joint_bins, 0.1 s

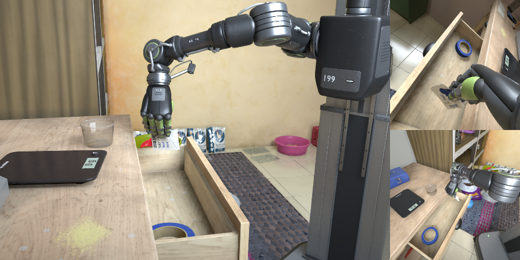R joints 104 -18 -70 93 -85 82 61, 463 -321 166, -22 -22 -95, 69 65 -31, 0, tips 15 41 114, 25 54 110, 7 54 116, -11 51 111, -28 53 98. Torso joints 675. Camera 1149 438 473, -70 -66 -28, -69 73 0

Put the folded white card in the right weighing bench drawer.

124 127 134 121 118 116 135 0 128 128 128 128 128 128 128 128 128 128 128 128 128 128 128 127
